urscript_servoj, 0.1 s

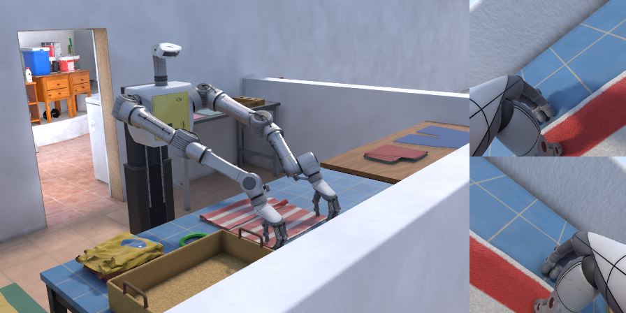R joints 76 12 -101 24 88 -36 39, 883 -133 22, -6 0 -100, 100 0 -6, 42, tips 14 22 134, 25 80 136, 6 80 135, -11 80 132. L joints 73 22 -95 36 75 -37 45, 879 193 18, -6 0 -100, -100 -1 6, 42, tips 14 -22 134, 24 -79 135, 7 -80 135, -11 -80 132. Torso joints 747. Base. Camera 1906 -1326 810, -69 67 -28, 71 71 -3
servoj([1.3321, 0.2038, -1.7687, 0.4121, 1.5305, -0.6317, 0.6746]) # right
rq_move(153) # right
set_thumb([0.014, 0.022, 0.134]) # right
set_index([0.025, 0.080, 0.136]) # right
set_middle([0.006, 0.080, 0.135]) # right
set_ring([-0.011, 0.080, 0.132]) # right
servoj([1.2817, 0.3870, -1.6553, 0.6353, 1.3119, -0.6382, 0.7829]) # left
rq_move(153) # left
set_thumb([0.014, -0.022, 0.134]) # left
set_index([0.024, -0.079, 0.135]) # left
set_middle([0.007, -0.080, 0.135]) # left
set_ring([-0.011, -0.080, 0.132]) # left
set_torso([0.747])
set_base([0.000, 0.000, 0.0000])

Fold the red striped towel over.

servoj([1.3390, 0.2382, -1.7915, 0.4853, 1.4972, -0.6236, 0.7411]) # right
rq_move(180) # right
set_thumb([0.015, 0.028, 0.134]) # right
set_index([0.025, 0.073, 0.136]) # right
set_middle([0.006, 0.075, 0.135]) # right
set_ring([-0.011, 0.074, 0.132]) # right
servoj([1.2809, 0.3916, -1.6584, 0.6474, 1.3051, -0.6395, 0.7930]) # left
rq_move(178) # left
set_thumb([0.015, -0.028, 0.134]) # left
set_index([0.024, -0.075, 0.135]) # left
set_middle([0.007, -0.075, 0.135]) # left
set_ring([-0.011, -0.074, 0.132]) # left
set_base([0.000, 0.000, -0.0001])
